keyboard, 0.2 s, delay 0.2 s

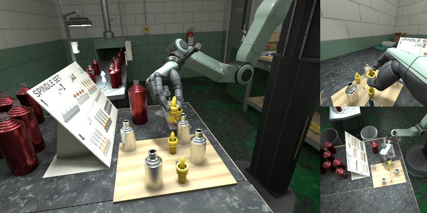R 25 220 494, 21 75 -63, -80 -24 -55, 13, tips 20 32 148, 21 75 150, 8 52 78, -13 49 70. Base. Camera 391, -2 41 91, 100 4 0

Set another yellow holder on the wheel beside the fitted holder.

> d2 r3 w45 e1 j1 x12 middle 0 1 -1 ring 0 2 -1
